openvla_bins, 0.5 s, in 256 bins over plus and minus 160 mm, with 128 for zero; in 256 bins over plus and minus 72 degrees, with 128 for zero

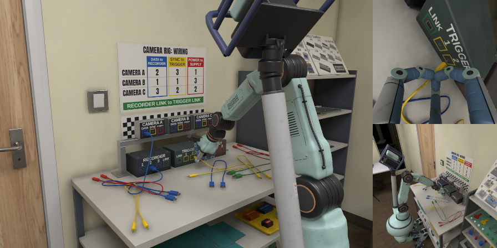R 57 161 1292, -36 69 63, 46 -46 76, 2, tips 0 -9 133, 6 4 130, -8 6 134. Base. Camera 1296, 0 -98 -20

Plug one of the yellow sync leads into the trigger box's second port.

127 130 133 128 128 128 0 128 128 128 128 128 128 128 128 128 128 128 128
